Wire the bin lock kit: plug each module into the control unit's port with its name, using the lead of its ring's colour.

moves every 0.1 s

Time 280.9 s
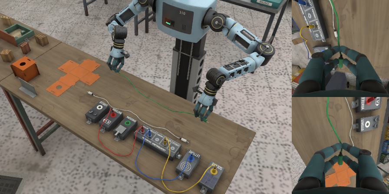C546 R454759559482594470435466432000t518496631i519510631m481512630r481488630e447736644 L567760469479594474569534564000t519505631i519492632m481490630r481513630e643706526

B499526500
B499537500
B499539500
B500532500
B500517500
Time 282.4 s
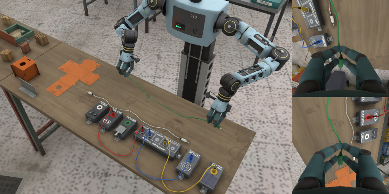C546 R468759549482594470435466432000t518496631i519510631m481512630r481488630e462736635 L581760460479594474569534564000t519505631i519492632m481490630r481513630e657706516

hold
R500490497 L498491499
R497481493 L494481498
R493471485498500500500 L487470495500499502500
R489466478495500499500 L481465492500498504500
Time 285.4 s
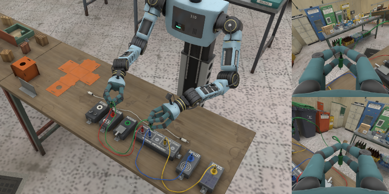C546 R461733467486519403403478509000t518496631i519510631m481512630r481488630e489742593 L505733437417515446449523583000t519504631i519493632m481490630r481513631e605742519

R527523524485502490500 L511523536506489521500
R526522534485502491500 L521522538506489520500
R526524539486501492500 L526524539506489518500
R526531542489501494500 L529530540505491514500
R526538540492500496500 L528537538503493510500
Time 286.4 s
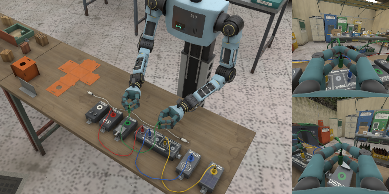C546 R477763486484497401401496516000t518496631i519510631m481512630r481488630e498756616 L517763459427495432432496573000t519504631i519493632m481490630r481513631e613759549

R493522493 L495523493
R496512496 L497512495
R497506498 L498506497
R499503499
R499501499 L499502499
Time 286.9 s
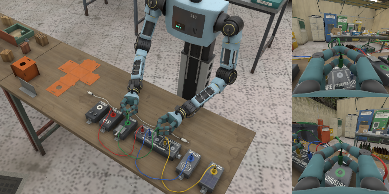C546 R475770484485497401401496516000t518496630i519510631m481512630r481488630e494754612 L516770456427496432432496573000t519504631i519493632m481490630r481513631e612757544

L499500500
hold
hold
hold
hold
R500504502 L500504501
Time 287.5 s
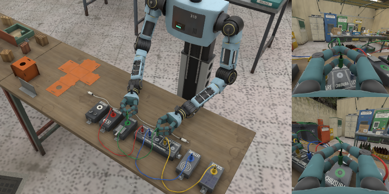C546 R475770484485498401401495515000t518496630i519510631m481512630r481488630e493754612 L516770456427496432432496573000t519504631i519493632m481490630r481513631e612757544

R500508502 L500508500
R500511502499500499500 L500511500501500500500
R500511502 L500511500
R500510502 L500510501
R500508501 L500509501
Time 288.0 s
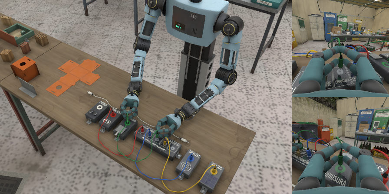C546 R475775484485497401401497516000t518496630i519510631m481512630r481488630e492753611 L515775456427496432432495573000t519504631i519493632m481490630r481513631e612757542

R500507501 L500508501
R501508501 L500508501
R501506501
hold
hold
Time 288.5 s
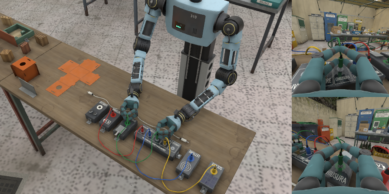C546 R475777484485497401401496516000t518496630i519510631m481512630r481489630e492753610 L515777456427496432432496573000t519504631i519493632m481490630r481513630e611756541

hold
R500500501
hold
R500501501t500521488i500468480m500470483r500529483 L500501501t500479487i500534477m500530481r500469482
R500503501t500524484i500463474m500465477r500534477 L500503501t500475483i500539470m500535475r500464476
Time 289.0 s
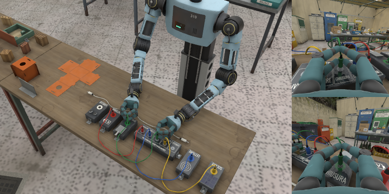C546 R475777484485497401401496516000t519497630i519510631m481512630r481489630e492753610 L515777456427496432432496573000t519504631i519493632m481490630r481513630e611756541

R500505500t500525483i500463473m500464476r500535476 L500505501
R500507500i500463473 L500507500m500536475
R500508500 L500507500
R500508500 L499507500
R500508500 L499508500
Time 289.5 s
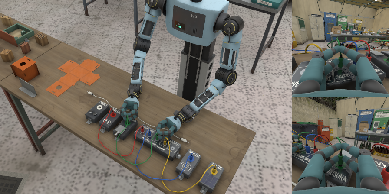C546 R475779484485496401401496516000t519497630i519509631m481512630r481489630e492752608 L515779456427496432432496573000t519503630i519494631m481490630r481512630e610756540

R500510499 L499509499
R500511499 L499510499
R500512499 L499510499
R500510500 L499509500
R500510500 L499510500
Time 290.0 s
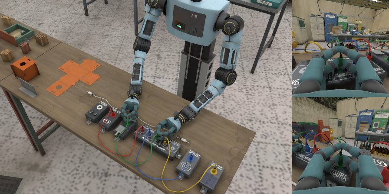C546 R475780484485495401401496516000t519497630i519509631m481512630r481489630e492751607 L515780456427495432432496573000t519503630i519494631m481490630r481512630e610755539

R500508500 L499507500
R500503500 L499503500
R499500500 L500499500
R500497500 L500497500
R500496501 L500496500
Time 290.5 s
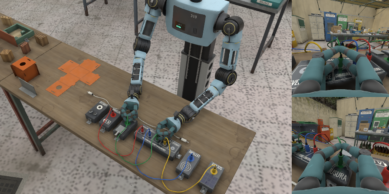C546 R475780484485497401401496515000t519497630i519509631m481512630r481489630e492752608 L515780456427496432432496573000t519503630i519494631m481490630r481512630e610756540

hold
hold
hold
R500498502t500524484m500465476r500534477 Lm500535475
R500499502t500515490i500472483m500473484r500525485 L501498501t500485490i500528480m500526483r500473484
Rt500498498i500493495m500492496r500507496 L501498502t500503498i500506494m500507495r500492495
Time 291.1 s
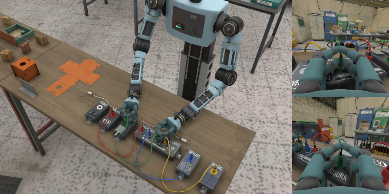C546 R475780484485497401401497515000t519497630i519509631m481512630r481489630e492753609 L515780456427497432432495573000t519503630i519494631m481490630r481512630e611756540

R501499503t500485501i500509500m500506501r500493501 L502499502t500515501i500488499m500492500r500506500
R501499504t500483501i500512501m500509501r500491501 L502499503t500516502i500485501m500489501r500508501
R502499507t500483501i500514501m500510501r500491501 L504499505i500486502m500489502r500508502
R503498514t500493500i500507501m500506501r500494501 L509498510i500492501m500493501r500505501
R504495522t500499500m500502500r500498500 L516495515i500497500m500498500r500502500
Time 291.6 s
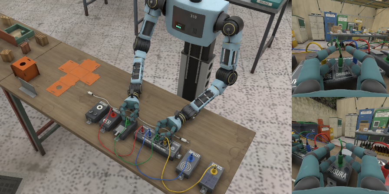C546 R475779485485497401401496516027t518478631i519521631m481521631r481480631e492753611 L517779457427496432432495573023t519520631i519481631m481479631r481520631e612756542

R505489531t500502500 L523487522
R506480536501499501500i500499500m500499500 L527479525499501499500m500501500
R505471534504499503500 L525471524498503496500
R503465529507498505500t500498500i500502500m500502500r500497500 L520466519498506492500t500503499i500497500m500498500r500503500
R496467524511497507500 L515468513497510487500
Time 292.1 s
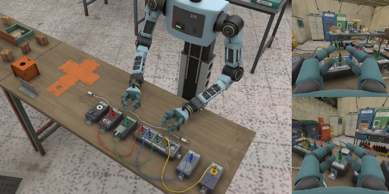C546 R477771498486501401401494514025t518479631i519521631m481521631r481479631e496758627 L526771466425499434434499575025t519521631i519480631m481479631r481521631e624758552

R489473521514496509500e495500522 L512473508497512484500r500502500
R484481521516495510500t500499500e484495518 L510481505497513482500
R481486520516495511500i500501500m500501500e475492516 L509486503497512480500m500499500
R480490520516495511500 L508490503497512479500e530475464
R479492520516495511500 L508492503496512479500e527472462
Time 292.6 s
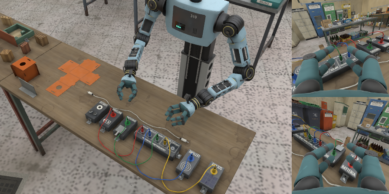C546 R471763507491521403403478505029t518477631i519523631m481523631r481477631e491756635 L530763468417518447450518585030t519523631i519477631m481477631r481523631e637752543

R479494519516495510500 L508494502497511479500
R478495519516494510500 L508495501497511479500
R478496519516494510500 L507496501497510478500
R478497519516494510500 L506496501497510478500
R478498519517494510500 L506497502497509477500
